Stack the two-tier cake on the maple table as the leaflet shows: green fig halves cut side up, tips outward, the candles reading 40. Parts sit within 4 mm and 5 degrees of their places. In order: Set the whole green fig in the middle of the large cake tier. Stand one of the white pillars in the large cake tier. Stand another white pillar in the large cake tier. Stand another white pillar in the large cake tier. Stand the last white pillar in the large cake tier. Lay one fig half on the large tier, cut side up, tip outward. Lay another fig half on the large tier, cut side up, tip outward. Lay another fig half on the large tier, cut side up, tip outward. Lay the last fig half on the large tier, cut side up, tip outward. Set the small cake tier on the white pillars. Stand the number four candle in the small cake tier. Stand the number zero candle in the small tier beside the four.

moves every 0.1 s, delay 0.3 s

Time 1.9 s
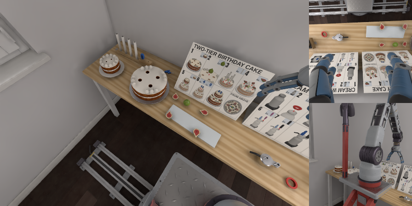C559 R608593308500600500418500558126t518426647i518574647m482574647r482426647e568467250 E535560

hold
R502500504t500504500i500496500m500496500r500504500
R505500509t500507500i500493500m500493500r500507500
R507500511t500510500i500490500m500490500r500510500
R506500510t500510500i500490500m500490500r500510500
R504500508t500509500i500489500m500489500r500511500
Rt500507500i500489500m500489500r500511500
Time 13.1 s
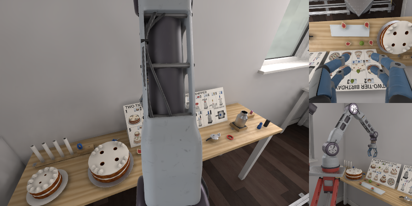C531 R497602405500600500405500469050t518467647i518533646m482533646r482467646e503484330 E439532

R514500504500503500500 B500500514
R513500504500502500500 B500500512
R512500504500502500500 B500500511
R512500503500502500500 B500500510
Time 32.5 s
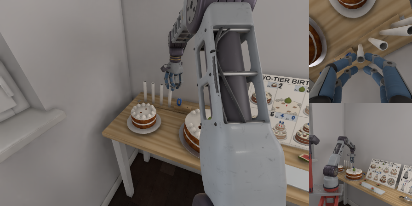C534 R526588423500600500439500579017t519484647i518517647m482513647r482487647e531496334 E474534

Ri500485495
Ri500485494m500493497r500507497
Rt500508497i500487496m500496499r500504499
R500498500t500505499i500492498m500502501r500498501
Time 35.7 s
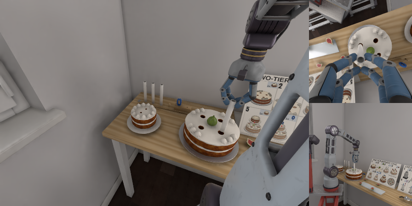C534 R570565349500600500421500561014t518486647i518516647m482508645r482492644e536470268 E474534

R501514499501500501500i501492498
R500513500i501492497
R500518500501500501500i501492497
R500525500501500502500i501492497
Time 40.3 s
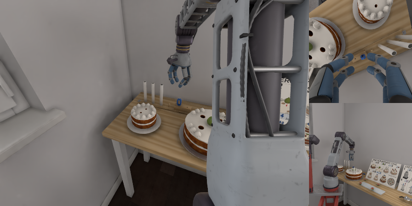C534 R525573411499600500434500576031t518476647i518524646m482524646r482476647e531486320 E474534

R482513525501503500500
R491508512
hold
hold
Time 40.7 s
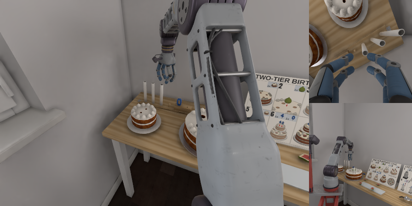C534 R514578427500600499439500579031t518476647i518524646m482524646r482476647e525498336 E474534

hold
hold
R501509500
R501519500
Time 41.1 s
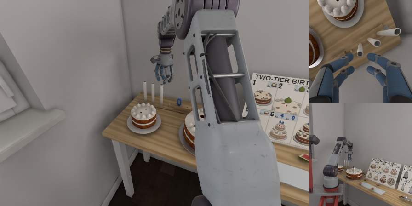C534 R513579428500600500439500580031t518476647i518524646m482524646r482476647e525499337 E474534

R500523500
R500519499t500503499i500499500m500499500r500502500
R500511499t500506499i500496500m500496500r500505500
Rt500506500
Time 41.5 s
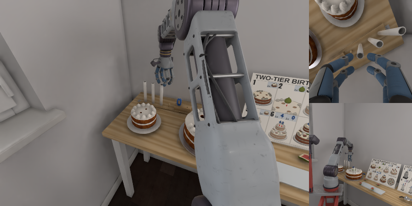C534 R513585428500600500439500580031t518476647i518524646m482524646r482476647e525500338 E474534

R500500500i500496500m500496500r500505500
Rt500504500i500496500m500496500r500505500
Rt500505500i500496500m500496500r500505500
Rt500505500i500496500m500496500r500505500
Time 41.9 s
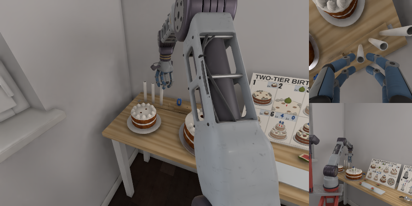C534 R513588428500600500439500580022t518482647i518520646m482520646r482481647e525500338 E474534

Rt500505500i500496500m500496500r500505500
Rt500499500i500501500m500496500r500505500
Rm500496500
Ri500500499m500496500
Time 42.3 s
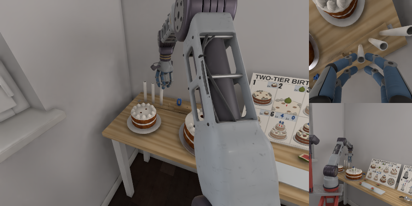C534 R513588428500600500439500580016t518486647i518518647m482516646r482486647e525500338 E474534

Rt500506498i500493498m500497498r500504498
Rt500509497i500490497m500495497r500506497
Rm500496498
Rr500504498
Rt500506498i500491497
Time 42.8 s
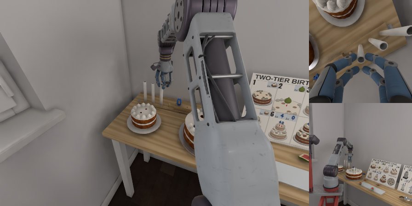C534 R513588428500600500439500580015t518486647i518517646m482511645r482491646e525500338 E474534

Rm500498499
Ri500490497r500503499
hold
Rt500507498m500498499
Rt500507497i500490497m500497499
Rr500503499
R500498500i500489496
R500488500t500507497i500488496m500496499r500504498
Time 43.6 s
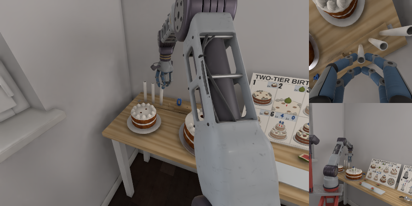C534 R513588428500600500439500580014t518487647i518517646m482508644r482495644e525500338 E474534

R501477500
R503471497t500508497m500496498
R509472492r500504498
R522472480500498500500i500488496m500496498
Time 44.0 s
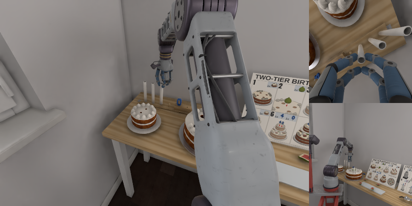C534 R513583428500600500439500580013t518487647i518517646m482508644r482495644e525499337 E474534

R535474468500497500500i500487495r500505498
R544474459500496500500m500495498
R548477456499496499500t500509497i500486495m500494498r500506498
R550478454499495499500t500510496r500506497
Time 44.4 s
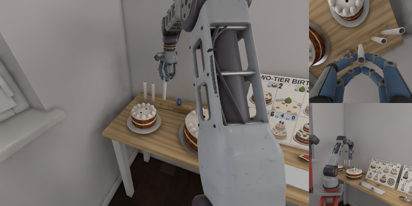C534 R521572420500600500438499578013t518487647i518517646m482508644r482495644e529491328 E474534

R549480454499494500500
R550481453499494500500m500494497
R550483453499494499500
R551486453500493499500
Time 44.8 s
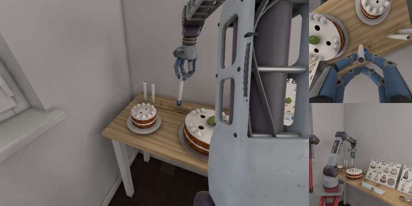C534 R542563401500600500432499573013t518487647i518516646m482508644r482495644e537480310 E474534

R551491453500493500500
R549501455499493500500
R545511459499494499500
R533518470499495499500
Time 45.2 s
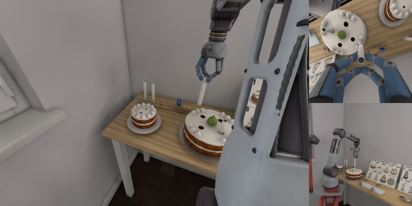C534 R563557381499600501425499566013t518487647i518516646m482507644r482495644e541474292 E474534

R520518481
R509512492
R503504497
hold
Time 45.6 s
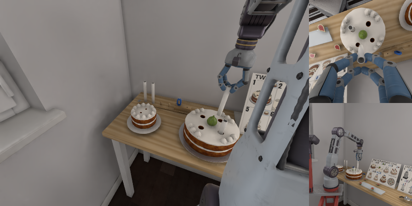C534 R577563368499600500421499561013t518487647i518516646m482507644r482495644e543472285 E474534

hold
hold
R500506499500500499500
R501511498501500499500
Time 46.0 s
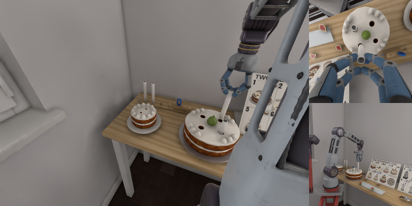C534 R577564367500600500421500561013t518487647i518516646m482507644r482495644e543472285 E474534

R501513498501500499500
R500513499
R499519500500500501500
R500525500501500502500
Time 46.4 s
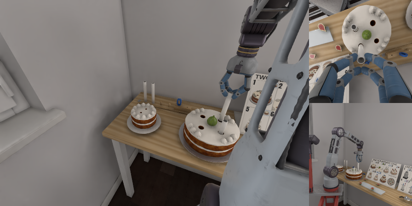C534 R578568367501600501421500561013t518487647i518516646m482507644r482495644e543472286 E474534

R501531500501500502500
R500534499501500502500
R500530500
R500522500
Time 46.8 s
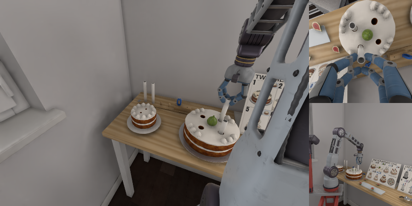C534 R578578367499600502421498561013t518487647i518516646m482507644r482495644e545473289 E474534

R500512500
hold
hold
R500500500t500507497i500489496m500496498r500505498
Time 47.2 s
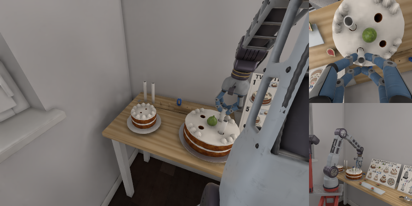C534 R577588367498600502421497561013t518488647i518517646m482507644r482495644e547475293 E474534

Rt500502499i500496499m500498499r500502499
Rt500499500i500501500m500501500r500499500
hold
Rt500499500i500501500m500501500r500499500
R500499500i500501500m500501500r500499500
R500492500t500497500i500503500m500503500r500497500
R500485500t500493500i500506500m500508501r500490501
R500482500t500491500i500508500m500512502r500485502
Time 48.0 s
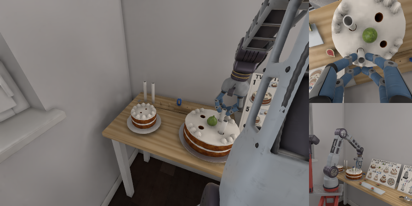C534 R577588367498600502421497561017t518486647i518519647m482509644r482494644e547475293 E474534

R500484500i500506500m500511502r500486502
R500490500i500503500
Ri500499500m500504501r500495501
hold
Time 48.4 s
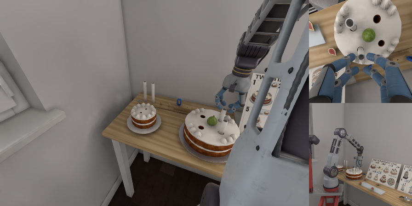C534 R577582367498600502421497561030t518478647i518525647m482517645r482484645e546474290 E474534

Ri500498500
Rm500501500r500499500
Rm500501500
R499499501
R492494507500501500500
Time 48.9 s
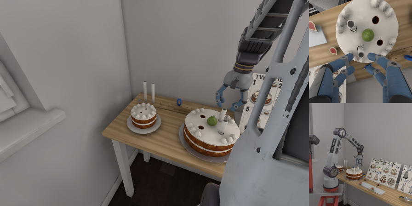C534 R577580367498600502421497561032t518476647i518524647m482523647r482476647e546473290 E474534

R483488515500502500500
R470486525500503500500
R460487534499504500500
R453490540499504500500
R451492542500505500500
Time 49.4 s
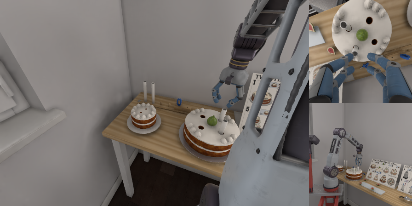C534 R571576373498600502423497563032t518476647i518524647m482524647r482476646e544474291 E474534

R450494542500505500500
R450497542500504500500
R450499543500504500500
R450500543500504501500
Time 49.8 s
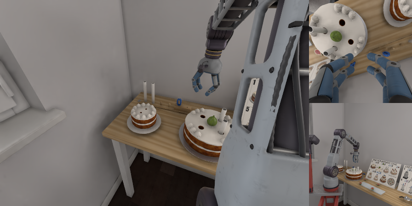C534 R551572390499600501427499568032t518476647i518524647m482524647r482476646e540477302 E474534

R450501542500504501500
R451503542500505500500
R451505542501505500500
R451508542501504500500
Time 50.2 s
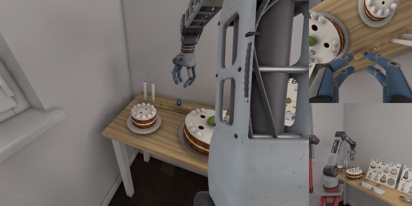C534 R530572407500600500431500573032t518476647i518524647m482524647r482476646e533484317 E474534

R454510539500504500500
R458513536500504500500
R469513527500504501500
R479512517
